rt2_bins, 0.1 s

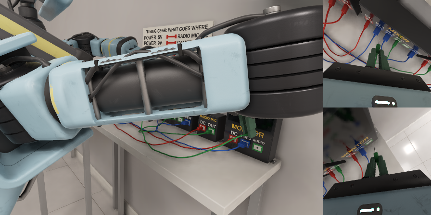R 575 -376 110, 36 -14 -92, -38 -92 -1, 11. L 572 52 108, 35 12 -93, 33 -94 0, 11. Base. Camera 20 -603 309, 65 71 -25, 75 -66 5

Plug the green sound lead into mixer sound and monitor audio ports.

0 130 127 125 128 128 142 255 130 115 125 128 128 114 255 128 128 128
